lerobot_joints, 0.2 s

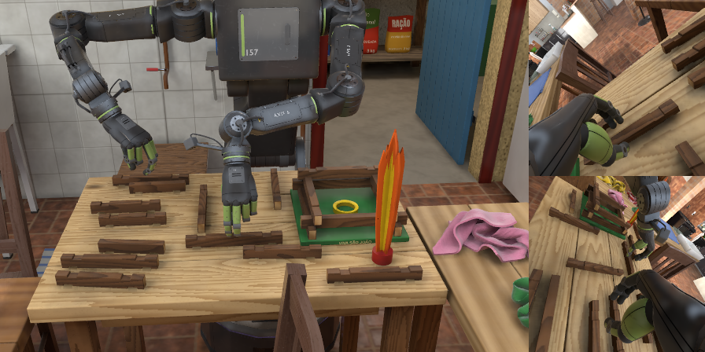R joints 65 87 -80 111 111 -48 -50, 381 -337 120, 0 0 -100, 49 87 0, 30, tips 15 25 124, 24 69 125, 7 70 125, -10 40 66, -21 39 59. L joints 66 -6 -85 64 29 -75 77, 552 -113 49, 0 0 -100, -100 -2 0, 30, tips 15 -24 124, 24 -70 125, 6 -69 125, -10 -40 66, -22 -39 60. Torso joints 444. Base. Camera 1632 -93 733, -89 4 -46, 5 100 -1
{"right_j1.pos": 64.7, "right_j2.pos": 86.9, "right_j3.pos": -80.3, "right_j4.pos": 111.0, "right_j5.pos": 111.2, "right_j6.pos": -48.0, "right_j7.pos": -49.7, "right_grip.pos": 31, "right_thumb_x.pos": 15.2, "right_thumb_y.pos": 24.7, "right_thumb_z.pos": 124.0, "right_index_x.pos": 23.9, "right_index_y.pos": 68.9, "right_index_z.pos": 125.1, "right_middle_x.pos": 6.8, "right_middle_y.pos": 69.9, "right_middle_z.pos": 125.4, "right_ring_x.pos": -9.9, "right_ring_y.pos": 39.8, "right_ring_z.pos": 65.7, "right_little_x.pos": -21.1, "right_little_y.pos": 39.2, "right_little_z.pos": 59.4, "left_j1.pos": 65.9, "left_j2.pos": -5.6, "left_j3.pos": -85.3, "left_j4.pos": 64.1, "left_j5.pos": 29.3, "left_j6.pos": -75.0, "left_j7.pos": 76.8, "left_grip.pos": 32, "left_thumb_x.pos": 14.9, "left_thumb_y.pos": -24.1, "left_thumb_z.pos": 124.5, "left_index_x.pos": 23.7, "left_index_y.pos": -69.6, "left_index_z.pos": 125.4, "left_middle_x.pos": 6.0, "left_middle_y.pos": -69.3, "left_middle_z.pos": 125.0, "left_ring_x.pos": -10.1, "left_ring_y.pos": -40.1, "left_ring_z.pos": 66.4, "left_little_x.pos": -21.6, "left_little_y.pos": -38.9, "left_little_z.pos": 60.1, "t1.pos": 443.9, "forward.pos": 0.0, "left.pos": 0.0, "turn_left.pos": 0.0}

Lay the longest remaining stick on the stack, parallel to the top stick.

{"right_j1.pos": 64.7, "right_j2.pos": 86.9, "right_j3.pos": -80.2, "right_j4.pos": 111.0, "right_j5.pos": 111.2, "right_j6.pos": -48.0, "right_j7.pos": -49.6, "right_grip.pos": 31, "right_thumb_x.pos": 15.4, "right_thumb_y.pos": 24.2, "right_thumb_z.pos": 124.1, "right_index_x.pos": 23.8, "right_index_y.pos": 68.9, "right_index_z.pos": 125.1, "right_middle_x.pos": 6.7, "right_middle_y.pos": 69.9, "right_middle_z.pos": 125.4, "right_ring_x.pos": -9.9, "right_ring_y.pos": 39.8, "right_ring_z.pos": 65.9, "right_little_x.pos": -21.5, "right_little_y.pos": 38.8, "right_little_z.pos": 59.2, "left_j1.pos": 64.2, "left_j2.pos": -6.2, "left_j3.pos": -85.9, "left_j4.pos": 61.8, "left_j5.pos": 28.0, "left_j6.pos": -72.7, "left_j7.pos": 77.0, "left_grip.pos": 25, "left_thumb_x.pos": 14.9, "left_thumb_y.pos": -31.1, "left_thumb_z.pos": 124.5, "left_index_x.pos": 23.7, "left_index_y.pos": -63.6, "left_index_z.pos": 125.4, "left_middle_x.pos": 6.0, "left_middle_y.pos": -64.3, "left_middle_z.pos": 125.0, "left_ring_x.pos": -10.2, "left_ring_y.pos": -39.7, "left_ring_z.pos": 65.6, "left_little_x.pos": -21.4, "left_little_y.pos": -38.9, "left_little_z.pos": 60.2, "t1.pos": 443.9, "forward.pos": 0.1, "left.pos": 0.0, "turn_left.pos": 0.0}
